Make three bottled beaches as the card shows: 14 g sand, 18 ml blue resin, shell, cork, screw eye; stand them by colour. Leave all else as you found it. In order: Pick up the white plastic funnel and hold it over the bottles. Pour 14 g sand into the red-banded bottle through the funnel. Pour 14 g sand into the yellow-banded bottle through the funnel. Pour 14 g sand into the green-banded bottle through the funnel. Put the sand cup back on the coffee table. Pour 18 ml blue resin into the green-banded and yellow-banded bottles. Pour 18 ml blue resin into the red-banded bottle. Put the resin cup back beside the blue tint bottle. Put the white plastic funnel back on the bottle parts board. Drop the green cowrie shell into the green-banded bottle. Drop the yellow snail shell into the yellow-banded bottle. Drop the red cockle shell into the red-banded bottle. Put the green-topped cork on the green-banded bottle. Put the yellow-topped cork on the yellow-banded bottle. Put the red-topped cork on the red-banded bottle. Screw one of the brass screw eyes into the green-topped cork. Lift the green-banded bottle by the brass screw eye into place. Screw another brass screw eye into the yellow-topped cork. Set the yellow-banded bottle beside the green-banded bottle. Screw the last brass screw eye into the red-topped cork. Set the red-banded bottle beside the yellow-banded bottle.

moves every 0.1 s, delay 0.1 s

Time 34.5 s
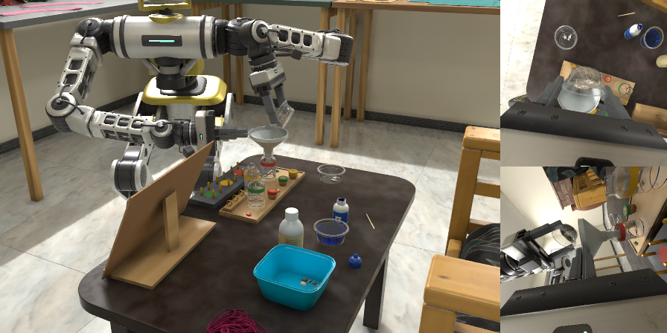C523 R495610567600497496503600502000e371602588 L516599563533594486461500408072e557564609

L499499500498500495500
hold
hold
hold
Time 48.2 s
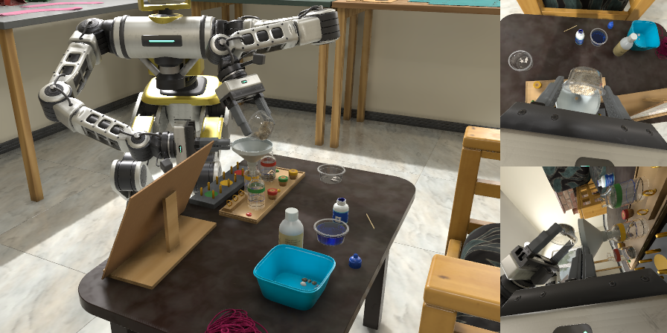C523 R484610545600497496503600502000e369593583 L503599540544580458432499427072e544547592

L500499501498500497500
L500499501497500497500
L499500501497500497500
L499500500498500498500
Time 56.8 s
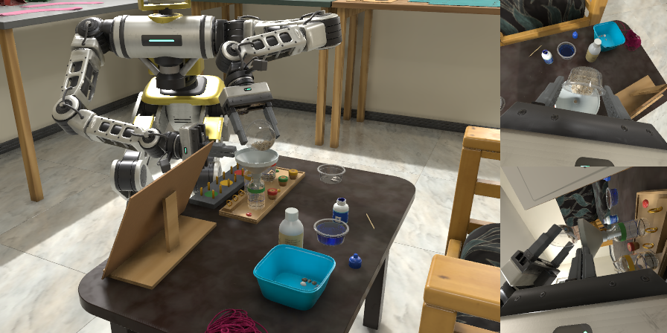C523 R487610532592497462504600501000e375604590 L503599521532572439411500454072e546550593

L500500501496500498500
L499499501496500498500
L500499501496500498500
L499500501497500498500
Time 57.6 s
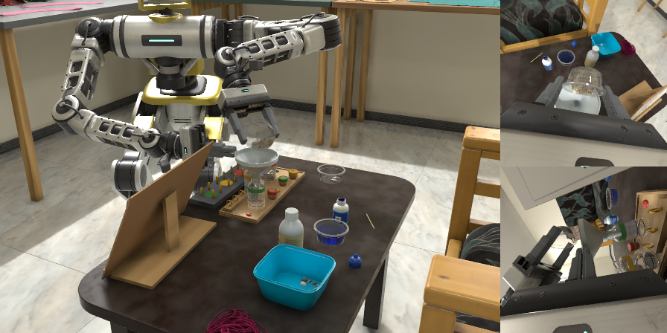C523 R487610532592497462504600501000e375604590 L502598522535564432411500454072e546551593

hold
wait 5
L500500501499500500500
L500500501498500499500
L500500501497500498500
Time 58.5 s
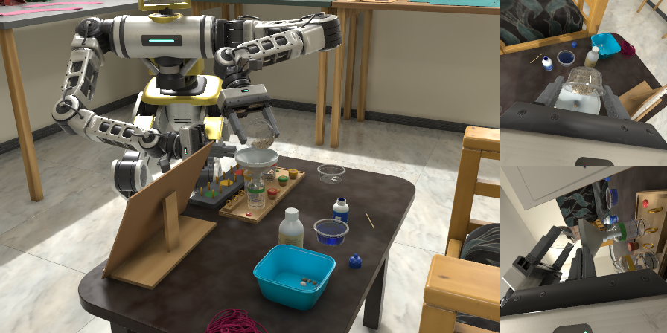C523 R487610532592497462504600501000e375604590 L502598522536563431411500454072e545551593

L499499500497500499500
hold
L500500500
hold
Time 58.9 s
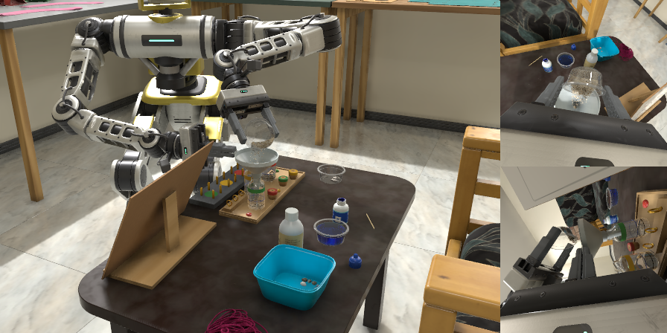C523 R487610532592497462504600501000e375604590 L502598522537560429411500454072e545551593

hold
hold
hold
hold
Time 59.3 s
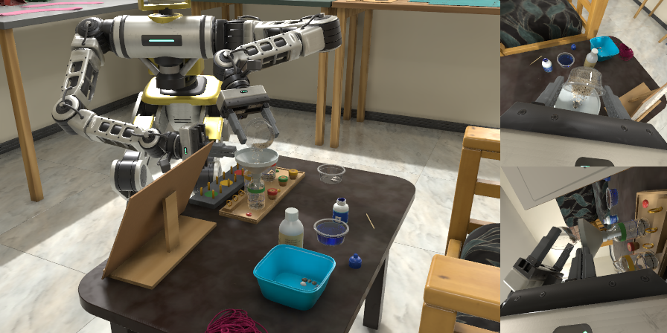C523 R487610532592497462504600501000e375604590 L502598522536560429411500454072e545552593

hold
hold
hold
hold
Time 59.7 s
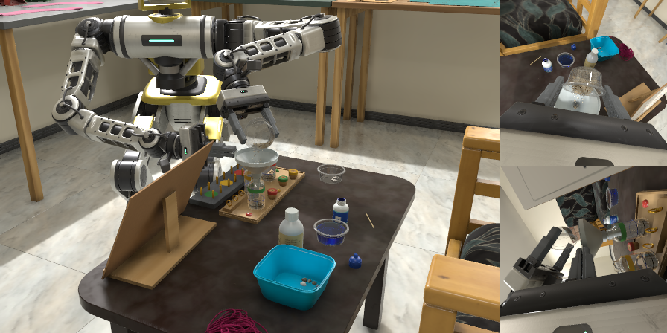C523 R487610532592497462504600501000e375604590 L502598522536560429411500454072e545552593

hold
hold
hold
hold
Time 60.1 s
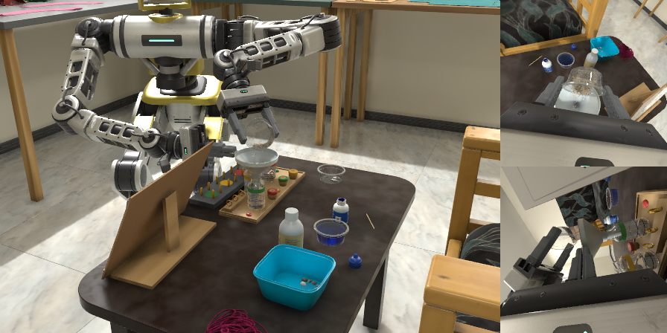C523 R487610532592497462504600501000e375604590 L502598522537560429411500454072e545552593

hold
hold
hold
hold
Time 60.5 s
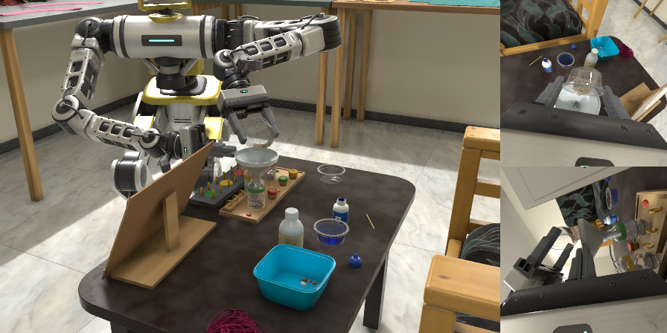C523 R487610532592497462504600501000e375604590 L502598522537560429411500454072e545552593

hold
hold
hold
hold
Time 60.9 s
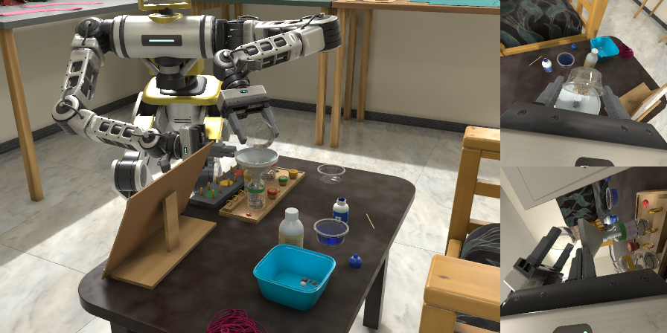C523 R487610532592497462504600501000e375604590 L502598522536560429411500454072e545552593

hold
L501501499506500503500
L502502497513500506500
L503502496518499509500
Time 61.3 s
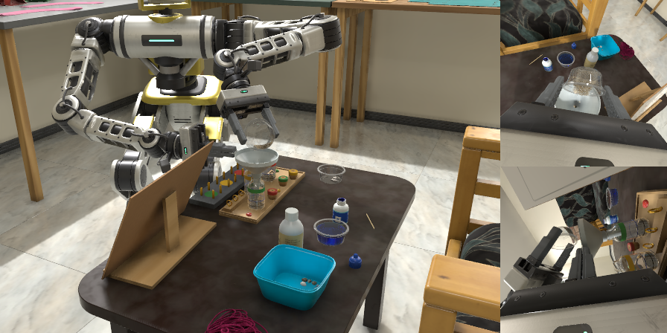C523 R487610532592497462504600501000e375604590 L502598522536564432411500454072e546551593

L502502496520500511500
L501501496518500510500
L501500497515500508500
L500500499509500505500e497495498
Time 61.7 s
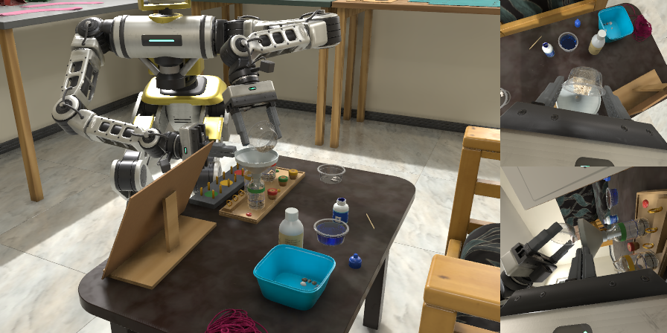C523 R487610532592497462504600501000e375604590 L503599520525585453411500454072e545549592

L500500500
hold
hold
hold
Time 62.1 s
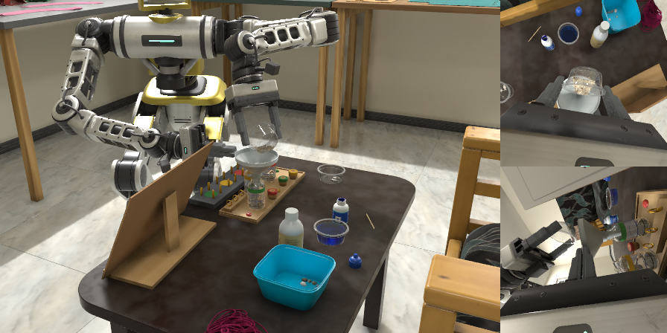C523 R487610532592497462504600501000e375605589 L503599520521589460411500454072e544548592

hold
hold
L500495500
L503490501501498501500
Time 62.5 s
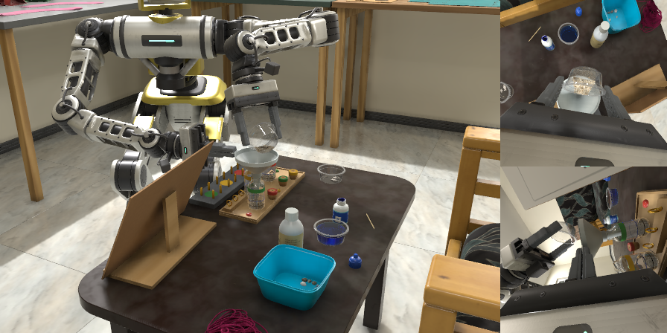C523 R487610532592497462504600501000e375605589 L503599520521589460411500454072e544548592

L515489508505488504500
L527492515510476507500
L534496519512469511500
L536500520512467513500
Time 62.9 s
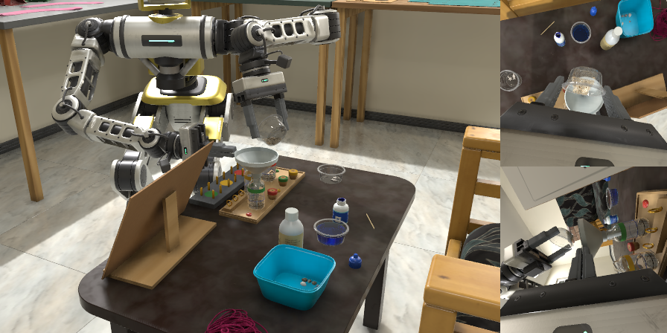C523 R487610532592497462504600501000e375605589 L510595523522593471422499438072e545547593

L536501520511466514500
L535501519509466515500e513504517
L535501518506466516500e515505521
L534500517504467517500e516507524
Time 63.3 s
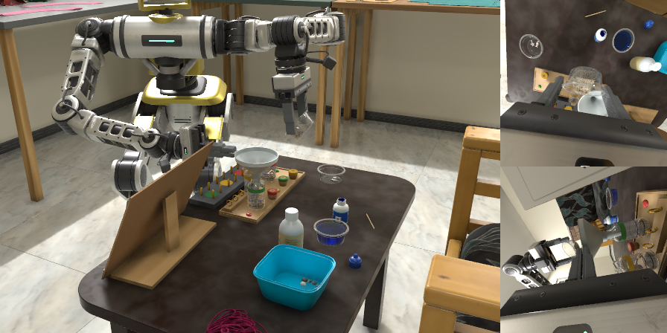C523 R487610532592497462504600501000e375605589 L526595532509599496463500407072e550549599

L534500516501467517500
L534499515499466517500
L534499513497466517500
L534499512495466517500
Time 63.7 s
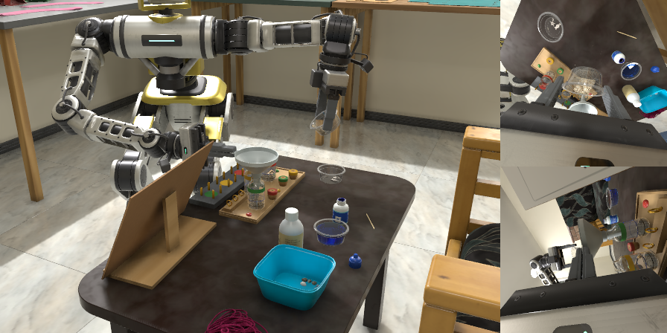C523 R487610532592497462504600501000e375604589 L541595539484599497515499401072e557553611

L536499512493467516500
L537498511491467514500
L537498510488466513500
L538498510487466512500
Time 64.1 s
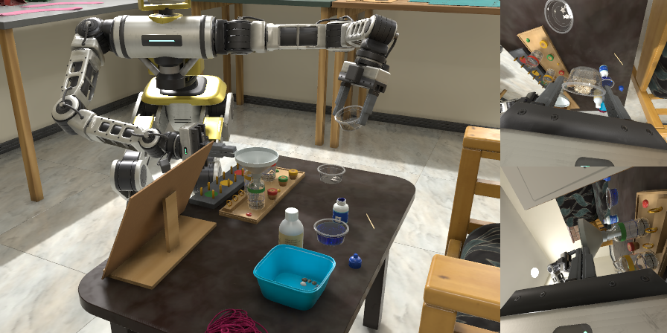C523 R487610532592497462504600501000e375605589 L557595544467591473563500422072e563559628

L541500510485466510500e500517547
L540505510485468508500e497520544
L531521508488476505500e496514534
L520537505492484502500e496510523
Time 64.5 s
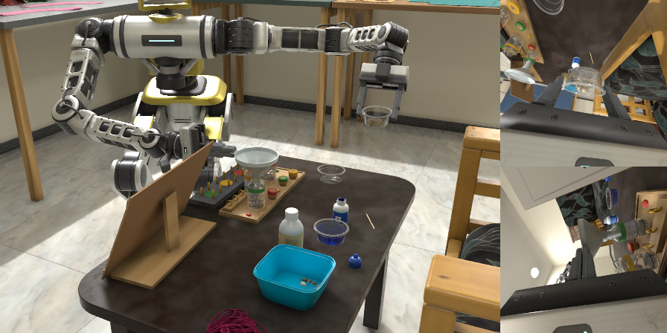C523 R487610532592497462504600501000e375605589 L574595548476576439593500464072e564567648

L510546503496492501500
L503549501
L500550501
L500549500
